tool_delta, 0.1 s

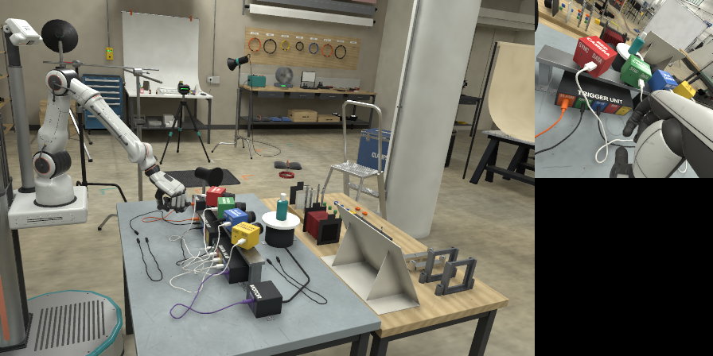R -356 708 1588, -3 100 1, 99 3 -12, 10, tips 24 44 155, 25 89 156, 9 62 105, -14 58 93, -30 56 84. Base. Camera 836, 2 31 95, 100 -8 0

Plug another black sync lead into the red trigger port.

R492495506500500491499t500500499i500500500m500500500r500500500l500501499 B500500500
